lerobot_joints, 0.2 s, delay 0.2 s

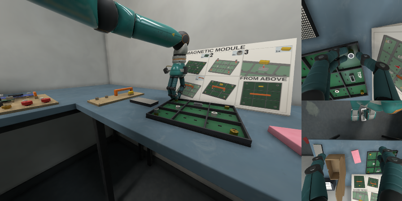R joints 144 77 -63 129 137 -101 2, 290 -150 1085, 0 0 -100, 0 100 0, 126, tips 0 -75 146, 12 74 147, -12 74 147. L joints 116 53 -89 66 -79 81 21, 642 201 833, 1 0 -100, 96 -29 1, 20, tips 0 19 145, 12 -18 147, -12 -18 146. Torso joints 371. Base. Head 33 16. Camera 172 50 941, 81 52 -27, 54 -84 0
{"right_j1.pos": 144.1, "right_j2.pos": 76.8, "right_j3.pos": -62.6, "right_j4.pos": 128.8, "right_j5.pos": 136.7, "right_j6.pos": -101.2, "right_j7.pos": 2.4, "right_grip.pos": 100, "right_thumb_x.pos": 0.0, "right_thumb_y.pos": -74.9, "right_thumb_z.pos": 145.6, "right_index_x.pos": 11.5, "right_index_y.pos": 73.6, "right_index_z.pos": 146.7, "right_middle_x.pos": -11.5, "right_middle_y.pos": 73.6, "right_middle_z.pos": 146.7, "left_j1.pos": 116.3, "left_j2.pos": 53.4, "left_j3.pos": -88.7, "left_j4.pos": 66.5, "left_j5.pos": -78.6, "left_j6.pos": 81.2, "left_j7.pos": 20.7, "left_grip.pos": 16, "left_thumb_x.pos": 0.0, "left_thumb_y.pos": 18.8, "left_thumb_z.pos": 145.5, "left_index_x.pos": 11.5, "left_index_y.pos": -18.1, "left_index_z.pos": 146.6, "left_middle_x.pos": -11.5, "left_middle_y.pos": -18.2, "left_middle_z.pos": 146.1, "t1.pos": 371.2, "forward.pos": 0.0, "left.pos": 0.0, "turn_left.pos": 0.0, "pan.pos": 32.6, "tilt.pos": 15.6}

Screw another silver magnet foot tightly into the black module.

{"right_j1.pos": 144.0, "right_j2.pos": 76.8, "right_j3.pos": -62.7, "right_j4.pos": 128.9, "right_j5.pos": 136.7, "right_j6.pos": -101.2, "right_j7.pos": 2.3, "right_grip.pos": 100, "right_thumb_x.pos": 0.0, "right_thumb_y.pos": -74.9, "right_thumb_z.pos": 145.6, "right_index_x.pos": 11.5, "right_index_y.pos": 73.6, "right_index_z.pos": 146.8, "right_middle_x.pos": -11.5, "right_middle_y.pos": 73.6, "right_middle_z.pos": 146.8, "left_j1.pos": 118.3, "left_j2.pos": 53.5, "left_j3.pos": -92.8, "left_j4.pos": 66.6, "left_j5.pos": -76.1, "left_j6.pos": 79.6, "left_j7.pos": 73.2, "left_grip.pos": 16, "left_thumb_x.pos": 0.0, "left_thumb_y.pos": 18.9, "left_thumb_z.pos": 145.4, "left_index_x.pos": 11.5, "left_index_y.pos": -18.6, "left_index_z.pos": 146.5, "left_middle_x.pos": -11.5, "left_middle_y.pos": -18.5, "left_middle_z.pos": 146.1, "t1.pos": 371.5, "forward.pos": 0.0, "left.pos": 0.1, "turn_left.pos": 0.0, "pan.pos": 32.4, "tilt.pos": 15.6}
